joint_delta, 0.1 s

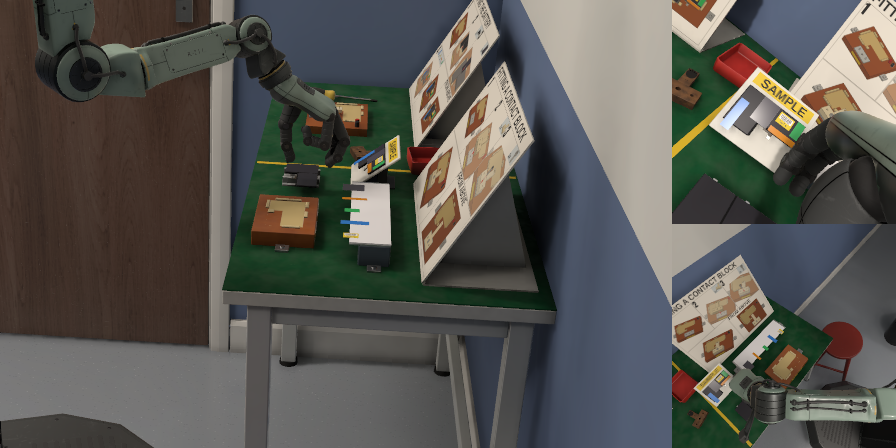R joints -20 -2 100 -24 -69 41, 548 103 73, 0 0 -100, 95 -32 0, 56, tips 19 18 149, 30 94 150, 8 94 150, -13 48 79. Torso joints 787. Base. Camera -29 -1814 861, 29 86 -42, 96 -29 5

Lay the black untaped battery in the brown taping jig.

R501498495499507503499t500500500i500500500m500500500r500500501
